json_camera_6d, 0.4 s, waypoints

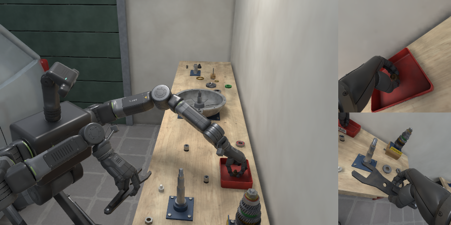R -143 257 995, 1 90 44, 91 18 -37, 31, tips 14 24 124, 23 71 125, 5 70 125, -10 43 56, -22 42 51. L 292 272 1310, 1 90 44, -100 -2 5, 13, tips 15 -33 124, 24 -59 125, 6 -64 125, -10 -43 56, -22 -42 50. Base. Camera 845, -1 -90 -44
{"right": {"position": [-0.143, 0.257, 0.995], "rotation": [0.414, -0.408, 0.814, 0.910, 0.176, -0.375], "gripper": 0.031, "thumb": [0.014, 0.024, 0.124], "index": [0.023, 0.071, 0.125], "middle": [0.005, 0.070, 0.125], "ring": [-0.010, 0.043, 0.056], "little": [-0.022, 0.042, 0.051]}, "left": {"position": [0.292, 0.272, 1.310], "rotation": [-0.053, 0.444, -0.894, -0.999, -0.018, 0.050], "gripper": 0.013, "thumb": [0.015, -0.033, 0.124], "index": [0.024, -0.059, 0.125], "middle": [0.006, -0.064, 0.125], "ring": [-0.010, -0.043, 0.056], "little": [-0.022, -0.042, 0.050]}, "base": [0.000, 0.000, 0.000]}

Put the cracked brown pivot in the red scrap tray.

{"right": {"position": [-0.128, 0.244, 0.983], "rotation": [0.414, -0.408, 0.814, 0.910, 0.176, -0.375], "gripper": 0.017, "thumb": [0.021, 0.069, 0.102], "index": [0.021, 0.045, 0.116], "middle": [0.005, 0.046, 0.115], "ring": [-0.011, 0.042, 0.056], "little": [-0.022, 0.042, 0.051]}, "left": {"position": [0.292, 0.271, 1.309], "rotation": [-0.053, 0.445, -0.894, -0.999, -0.019, 0.050], "gripper": 0.016, "thumb": [0.015, -0.030, 0.124], "index": [0.023, -0.060, 0.125], "middle": [0.006, -0.065, 0.125], "ring": [-0.010, -0.043, 0.056], "little": [-0.021, -0.042, 0.050]}, "base": [0.000, 0.000, 0.000]}
